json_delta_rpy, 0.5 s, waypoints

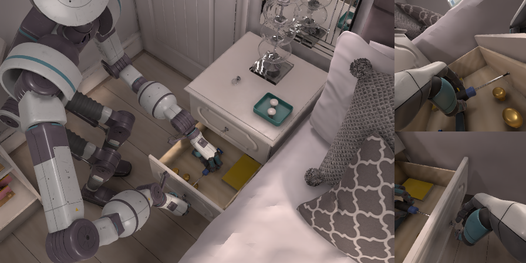R 492 -173 372, -13 56 -82, 85 -36 -38, 18, tips 21 41 152, 34 80 155, 9 78 155. L 589 23 374, 23 -11 -97, -88 39 -26, 25, tips 21 -34 153, 33 -77 154, 9 -80 154. Base. Camera 793 -895 2018, -15 55 -82, 97 23 -3

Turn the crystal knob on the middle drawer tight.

{"right": {"position": {"x": -1.4, "y": -2.3, "z": -4.6}, "rotation": {"roll": 10.5, "pitch": -15.6, "yaw": -2.6}, "grip": 0.39, "thumb": {"thumb_x": -0.1, "thumb_y": -15.6, "thumb_z": 1.3}, "index": {"index_x": -0.2, "index_y": 10.9, "index_z": 0.0}, "middle": {"middle_x": 0.0, "middle_y": 13.7, "middle_z": -0.3}}, "left": {"position": {"x": -0.4, "y": -1.0, "z": 0.5}, "rotation": {"roll": -0.1, "pitch": 0.0, "yaw": 0.0}, "grip": 0.08, "thumb": {"thumb_x": 5.2, "thumb_y": -39.0, "thumb_z": -15.1}, "index": {"index_x": -2.4, "index_y": 16.9, "index_z": -6.0}, "middle": {"middle_x": -1.1, "middle_y": 17.9, "middle_z": -7.7}}, "base": {"forward": 0.0, "left": -0.1, "turn_left": 0.0}}
